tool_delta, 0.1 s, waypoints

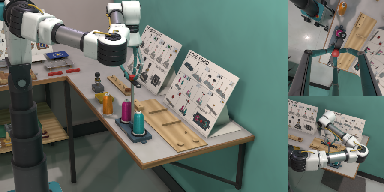R -51 770 1899, 0 100 0, 95 0 30, 21, tips 0 -17 199, 12 9 199, -17 7 199. Base. Camera 1037, 0 41 91, 100 0 0

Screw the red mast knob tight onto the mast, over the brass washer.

R499500500500500528485t500519494i475490490m525482488 B500500500
